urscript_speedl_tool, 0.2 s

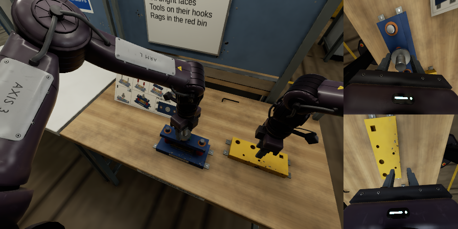R 322 535 295, 0 100 0, -40 0 -92, 33. L 49 533 373, 0 100 0, 73 0 68, 53. Base. Camera 667, 0 75 66, 100 0 0

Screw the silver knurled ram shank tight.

speedl(in_tool([0.000, 0.000, 0.000, 0.00, 0.00, 0.00]), a=5) # right
rq_move(178) # right
speedl(in_tool([-0.004, 0.000, 0.000, 0.00, 0.00, -0.02]), a=5) # left
rq_move(99) # left
set_base([0.000, 0.000, 0.00])
